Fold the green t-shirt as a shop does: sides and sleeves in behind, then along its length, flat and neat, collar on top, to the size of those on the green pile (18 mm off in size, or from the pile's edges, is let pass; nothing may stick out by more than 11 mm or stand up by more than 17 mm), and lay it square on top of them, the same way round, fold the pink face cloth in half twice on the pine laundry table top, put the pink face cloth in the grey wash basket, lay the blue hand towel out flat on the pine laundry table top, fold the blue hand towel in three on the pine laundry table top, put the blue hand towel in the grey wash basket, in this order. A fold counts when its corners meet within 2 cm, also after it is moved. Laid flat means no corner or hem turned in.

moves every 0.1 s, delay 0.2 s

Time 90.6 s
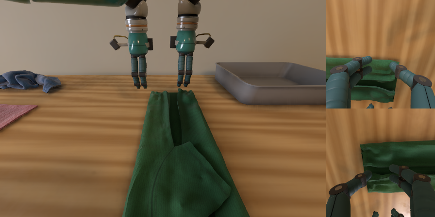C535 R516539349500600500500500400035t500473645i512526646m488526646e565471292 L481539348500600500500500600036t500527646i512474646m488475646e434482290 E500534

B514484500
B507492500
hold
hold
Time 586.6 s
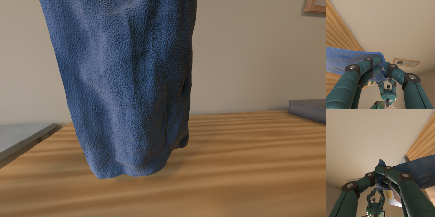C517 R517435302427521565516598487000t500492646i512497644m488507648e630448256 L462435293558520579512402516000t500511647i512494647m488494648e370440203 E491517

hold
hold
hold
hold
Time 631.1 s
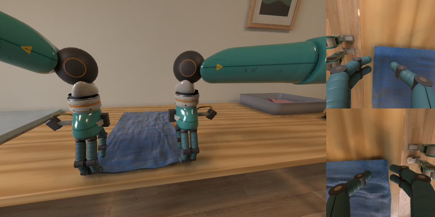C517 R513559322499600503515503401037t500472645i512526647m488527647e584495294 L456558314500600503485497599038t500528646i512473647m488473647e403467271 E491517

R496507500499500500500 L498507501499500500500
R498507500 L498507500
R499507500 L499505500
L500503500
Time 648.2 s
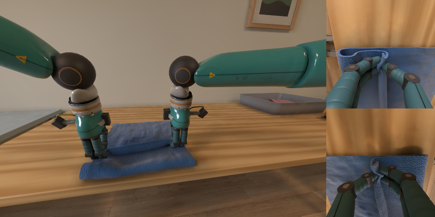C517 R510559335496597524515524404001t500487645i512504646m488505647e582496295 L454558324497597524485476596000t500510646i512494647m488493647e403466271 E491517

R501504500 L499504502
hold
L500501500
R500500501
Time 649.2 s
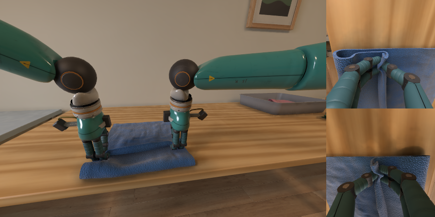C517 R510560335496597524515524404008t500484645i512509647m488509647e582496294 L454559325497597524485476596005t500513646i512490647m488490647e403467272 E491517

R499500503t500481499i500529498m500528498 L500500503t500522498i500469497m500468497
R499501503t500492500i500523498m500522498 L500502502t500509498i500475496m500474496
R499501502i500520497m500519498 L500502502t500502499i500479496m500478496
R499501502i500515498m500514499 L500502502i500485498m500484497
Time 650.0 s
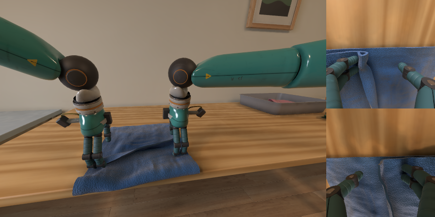C517 R510559338496597523514524404080t500454646i512552644m488552645e581496295 L453558328497597524485476596082t500545645i512446644m488446643e404468272 E491517

R499501503i500497501m500498501 L500501503i500504503m500505503
R499501503i500495501m500496501 L499501504i500506503m500507503
R499501504i500493502m500494501 L499501504i500508502m500509502
R499501504i500493501m500493501 L499502504i500509502m500509502
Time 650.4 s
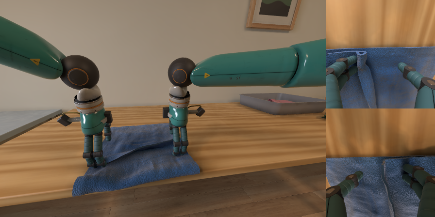C517 R509559339496597523515523404080t500455646i512552645m488552646e580496295 L453558329497597523485477596081t500545645i512447646m488447646e404468272 E491517

R499500504i500493501m500493501 L500502505i500508501m500508501
R499500504i500494501m500493501 L500501504i500507500m500507501
R499500504i500495501m500494501 L500501504i500505500m500506500
R500500504 L500500504i500504500
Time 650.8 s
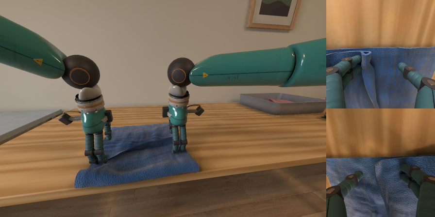C517 R509559340496597523515524404074t500454646i512545647m488545647e579495296 L453558330497597523485477596073t500545645i512456647m488455647e405468273 E491517

R500500504i500497500m500497500 L500500504
R499500503 L499500504i500501500
R499499503i500499500 L499500503m500501500
R499499503t500501500m500500499 L500500503i500499499
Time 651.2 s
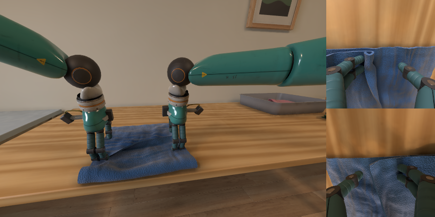C517 R509559342496597524515524404070t500454646i512542647m488542647e578495296 L453558332497597524485476596069t500545645i512459647m488458647e405468273 E491517

R500500503i500502500m500501500 L500500503m500499500
R500500503m500502500 L500500503i500498500
Rm500502500 Li500498500
R499500501 L500500501m500499500
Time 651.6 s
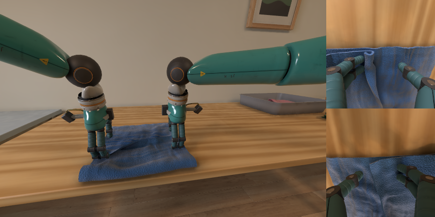C517 R509558343496597524515524404070t500455646i512542647m488542647e578495296 L452557333497597524485476596070t500545645i512458646m488458647e406468273 E491517

Rm500501500 Lm500499500
Li500499500
hold
Lm500499499
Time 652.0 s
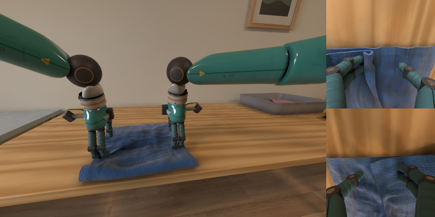C517 R509558344496597524515524404071t500455646i512543647m488544647e578495296 L452557333497597524485476596072t500545645i512457647m488456646e406468273 E491517

R500500500 L500500500m500499500
R500498500 L500498499
R500494500 L500495497
R500491500 L501492495
R500489499 L501490493
R500489499 L501490493
R501489499 L500489495
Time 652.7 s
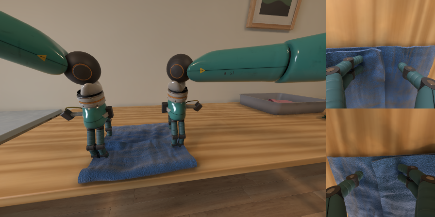C517 R509555343496597524515524404071t500455646i512543647m488544647e578493296 L453554331497597524485476596072t500545645i512456647m488456647e404466272 E491517

R501489498 L500489497
R501489497 L501488498
R500491497 L501490499
R500493498 L500492500e501492499
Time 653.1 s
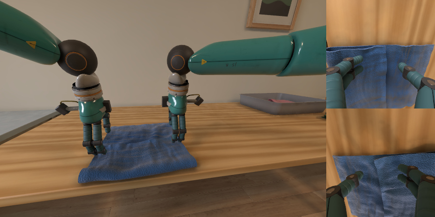C517 R509550343496597524515524404071t500455646i512543647m488544647e579491297 L453550330497597524485476596072t500545645i512456647m488456647e403463271 E491517

hold
R500499500
hold
L500500500
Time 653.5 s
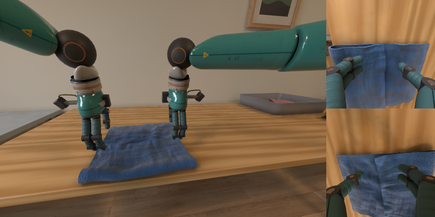C517 R509548342496597524515524404071t500455646i512543647m488544647e579490297 L453547330497597524485476596072t500545645i512456647m488456647e403461271 E491517

B501500500
B508500500
B522500500
B537501500
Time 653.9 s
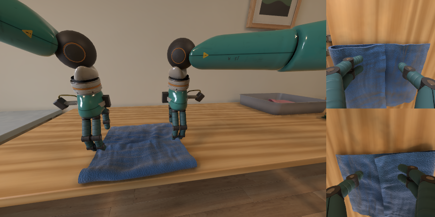C517 R509548342496597524515524404071t500455646i512543647m488544647e579490298 L453547330497597524485476596072t500545645i512456647m488456647e403461272 E491517

B549501499
B556501499
B557501500
B553501500
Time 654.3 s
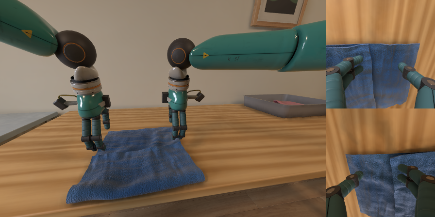C517 R509548342496597524515524404071t500455646i512543647m488544647e579490300 L453547330497597524485476596072t500545645i512456647m488456647e403461274 E491517

B545501499
B533500499
B519500500
hold
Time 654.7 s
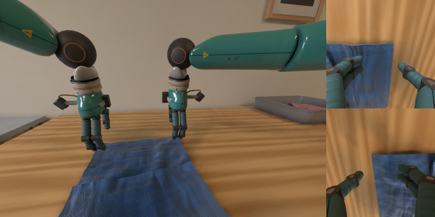C517 R509548342496597523515524404071t500455646i512543647m488544647e579490297 L453547329497597524485476596072t500545645i512456647m488456647e403461271 E491517

hold
hold
hold
hold
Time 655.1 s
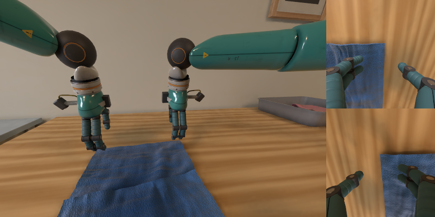C517 R509548342496597524515524404071t500455646i512543647m488544647e579490297 L453547330497597524485476596072t500545645i512456647m488456647e403461271 E491517

hold
hold
hold
hold
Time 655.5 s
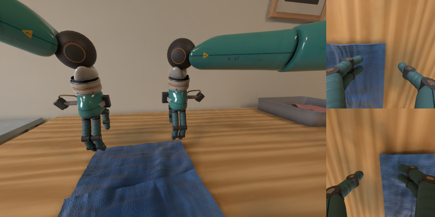C517 R509548342496597524515524404071t500455646i512543647m488544647e579490297 L453547330497597524485476596072t500545645i512456647m488456647e403461271 E491517

hold
R500504496496500499500t500492500i500508500m500508500 L500504497496500500500t500507500i500492500m500493500
R501508492492500499500t500488500i500513500m500512500 L501508493492500499500t500512500i500488500m500488500
R501511489489500499500 L502512490489500498500
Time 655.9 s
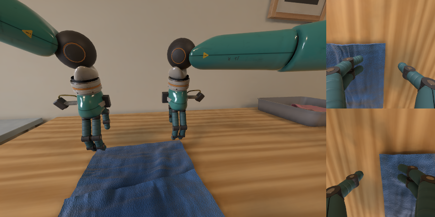C517 R509549341497598522515522404073t500454646i512544647m488545647e579490297 L453548329497598522485478596074t500546645i512455647m488455647e403461271 E491517

R501513487487500498500 L502513489487500498500
R502515486487500498500 L501513488486500498500
R502515486487500498500 L501514489487500498500
R502512488488500498500m500501500 L502512491489500499500
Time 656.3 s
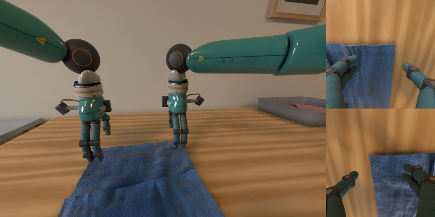C517 R510554335499600503515504401095t500443646i512556647m488555647e576492297 L454553324500600503485497599095t500557645i512445647m488444647e406466273 E491517

R501509491491500498500 L502509492491500499500
R500506495495500499500 L501505495495500499500
R500502498
hold
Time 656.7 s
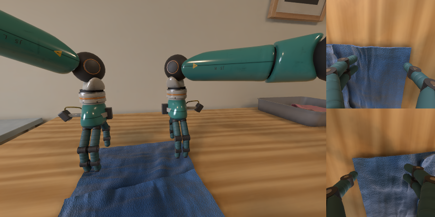C517 R510558331502599490515490402095t500443646i512556647m488556647e572495297 L454557320502599490485510598095t500557645i512445647m488444647e408471274 E491517

hold
R500504500 L500504500
R500507500 L500506500
R500507499 L500507500
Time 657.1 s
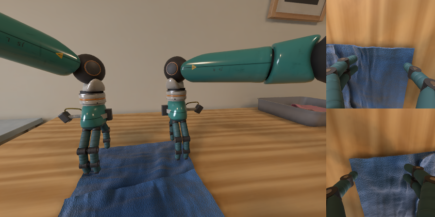C517 R510559331502599490515490402095t500443646i512556647m488556647e572495297 L454558320502599490485510598095t500557645i512445647m488444647e408471274 E491517

R500506500 L500506500
R500504500 L500504500
hold
R500501502 L499501503
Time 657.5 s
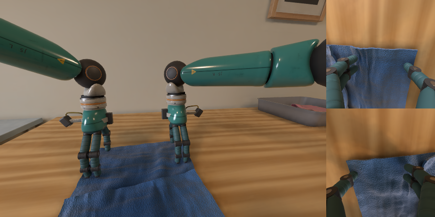C517 R510562331502599490515490402095t500443646i512556647m488556647e572496296 L455560320502599490485510598096t500557645i512445647m488444647e409472274 E491517

R500501505 L499501506
R500500506 L499500507t500500501
R500500506t500499500 L499500507
R499500505 L500501507
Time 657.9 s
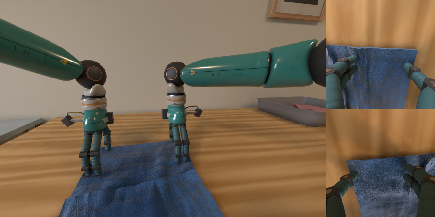C517 R510562332502599490515490402095t500443646i512556647m488556647e571496297 L454560322502599490485510598095t500556645i512445647m488444647e410473275 E491517

R499500505 L500501507t500501500
R500500505 L499501507
R500501506 L499501507t500502500
R499501506 L499501506
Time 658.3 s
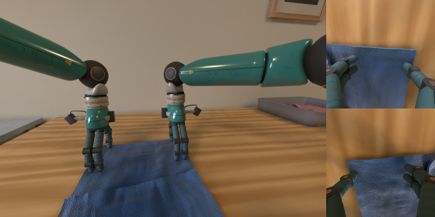C517 R510561335502599490515490402096t500443646i512556647m488556647e570495297 L454560325502600490485510598094t500556646i512445647m488444647e411474276 E491517

R499500505 L500501506t500502500
R500500505 L500501507
R500500505 L500501507t500503499
L499501504
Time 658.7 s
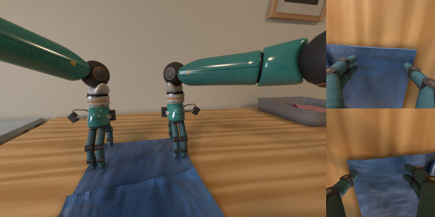C517 R510562337502599490515490402095t500443646i512556647m488556647e568495297 L454560328502599490485510598095t500556646i512445647m488444647e413475277 E491517

hold
R500500501
hold
L500500500t500496500i500504500m500504500
L500497499t500487500i500512500m500511500
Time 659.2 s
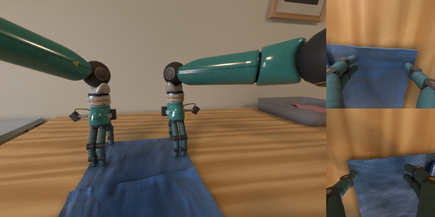C517 R510561337502599490515490402096t500443646i512556647m488556647e567495297 L453561329502599490485510598097t500558645i512445647m488444647e414475277 E491517

Rt500499500 L500494498i500512500m500511500
L501491496t500490500i500512500m500511500
L501490493t500495500i500512500m500512500
L502492489499500500500t500496500i500512500m500512500
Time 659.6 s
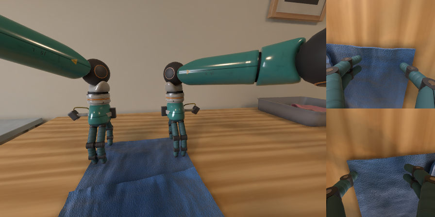C517 R510561337502599490515490402096t500443646i512556647m488556647e567495297 L454558328502599490485510598074t500546645i512456647m488454647e413474276 E491517

Rt500499499 L502494485t500495500i500512500m500512500
L502495482t500493500i500512500m500512500
L503496480499500500500t500488500i500512500m500512500
L504497478t500488500i500505500m500511500
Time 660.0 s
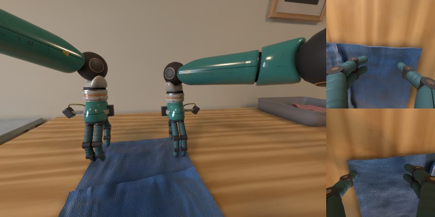C517 R510561337502599490515490402096t500442645i512556647m488556647e567495297 L455555320502599489485511598052t500540645i512471647m488470647e409470275 E491517

L504498478499500500500t500488500i500505500m500506500
L503499479t500492500i500501500m500501500e493492496
L503500480t500498499i500505499m500504499
Rt500500501 L503500480t500498500i500502500m500501500
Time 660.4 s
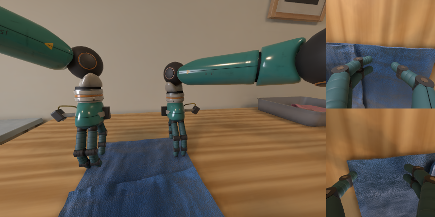C517 R510561337502599490515490402096t500442645i512556647m488556647e567495297 L456554311501599489485512598033t500527645i512477647m488477647e405467272 E491517

L504501480m500502500
L503501481t500494499i500503499m500504499
L503502481t500499500i500500501m500501500
L503502482t500497499i500503499m500503499
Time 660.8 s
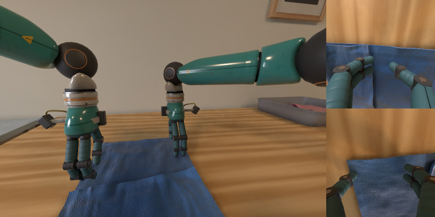C517 R510561337502599490515490402096t500442646i512556647m488556647e567495297 L458554303502599489485512598029t500525645i512479646m488479647e402465270 E491517

L502502484t500499501i500499501m500498501
L502502488t500498500i500502499m500501500
L501501492499500500500t500495499i500504499m500503499
L500501496t500500501i500499500m500498500
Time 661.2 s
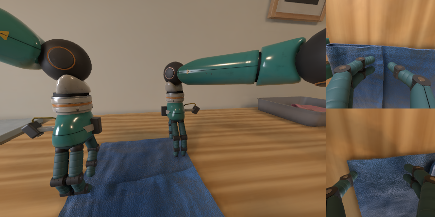C517 R510561337502599490515490402096t500443646i512556647m488556647e567495297 L459555297502599489485512598026t500523645i512480646m488480647e400465269 E491517

Rt500501500 Lt500501501
Lm500497501
hold
hold
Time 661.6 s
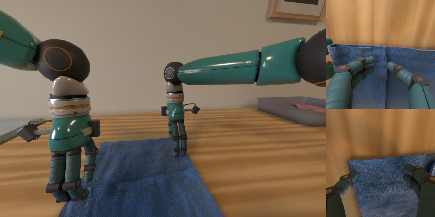C517 R510561338502599490515490402096t500443646i512556647m488556647e567495297 L459555295502599488485512598027t500523646i512479646m488479647e400465269 E491517

L500503501
L499506501
L498508501
L498508501
L498507502
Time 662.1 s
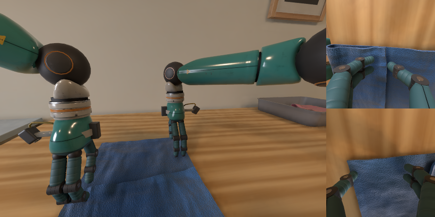C517 R510561338502599490515490402096t500443646i512556647m488556647e567495297 L459558296502599488485512598027t500523646i512479646m488479647e400466269 E491517

L499506502
hold
L500501500
hold
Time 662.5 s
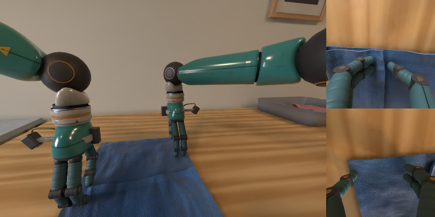C517 R510561337502599490515490402096t500443646i512556647m488556647e567495297 L458560296501599488485512598027t500523646i512479646m488479647e400468270 E491517

hold
Rt500500499
L500501499
L500502499
L500502499
hold
Rt500500501
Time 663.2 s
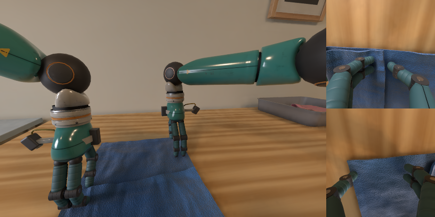C517 R510561337502599490515490402096t500443645i512556647m488556647e567495297 L458561296502599488485512598027t500523646i512479646m488479647e400468269 E491517

L500501500
hold
Lt500495500i500504500m500505500
L500500499499500500500
L501500498t500495500i500505500m500506500
L501500497498500499500t500495500i500505500m500506500
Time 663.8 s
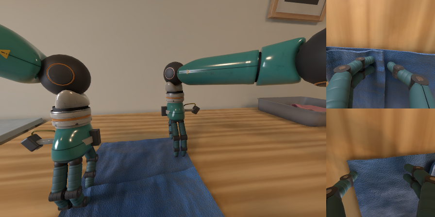C517 R510561337502599490515490402096t500443646i512556647m488556647e567495297 L458561296502599487485513598021t500520646i512481646m488481647e400468270 E491517

Lt500495500i500505500m500506500
L500500498498500500500t500494500i500505500m500506500
Rt500499500 L500500497498500500500t500494500i500505500m500506500
L500501497498500500500t500494500i500505500m500506500
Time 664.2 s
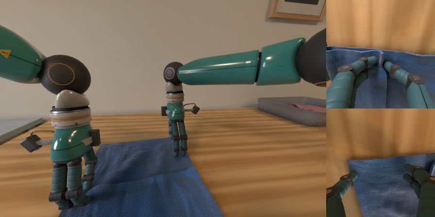C517 R510561337502599490515490402096t500443646i512556647m488556647e567495297 L458561295502599485485515598011t500515646i512486647m488487647e400469270 E491517

L500501498498500500500t500494499i500505500m500507499
L500500498498500500500t500493499i500505500m500508499
L500500498t500498499i500506500m500508499
Li500506499m500509498
